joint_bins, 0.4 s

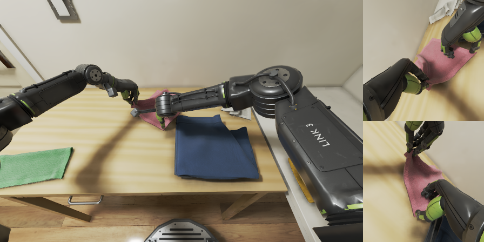R joints 93 0 -118 77 56 -51 85, 554 92 823, 3 1 -100, 97 23 3, 45, tips 15 17 124, 21 76 126, 4 77 126, -13 77 122, -28 79 109. L joints 80 45 -86 73 96 -46 -24, 624 223 880, 8 0 -100, -69 72 -6, 0, tips 14 -37 125, 22 -51 126, 6 -51 126, -12 -47 122, -28 -49 109. Torso joints 378. Base. Head 0 49. Camera 102 2 1344, 66 0 -75, 0 -100 0

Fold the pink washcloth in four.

121 131 135 128 120 123 127 120 128 128 128 128 128 128 128 128 128 128 128 128 128 128 128 126 128 130 128 127 128 128 0 128 128 128 128 128 128 128 128 128 128 128 128 128 128 128 129 128 128 128 128 128
